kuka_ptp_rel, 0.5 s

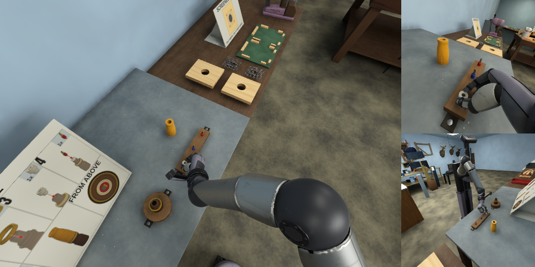R joints 133 23 -5 105 56 39 13, 547 -373 28, 57 0 -82, 0 -100 0, 5, tips 14 26 104, 13 51 105, 5 37 57, -8 34 52. Torso joints 769. Base. Camera 401 -162 689, 21 -45 -87, -88 -48 4

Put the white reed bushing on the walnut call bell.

PTP_REL {A1 3.69, A2 -1.16, A3 -0.90, A4 1.62, A5 3.08, A6 -0.74, A7 -2.76}
GRIP(0.0)
SET_thumb({thumb_x 0.1, thumb_y -1.2, thumb_z 0.5})
SET_middle({middle_x 0.1, middle_y 1.2, middle_z -4.4})
SET_ring({ring_x 0.0, ring_y 1.0, ring_z -3.2})
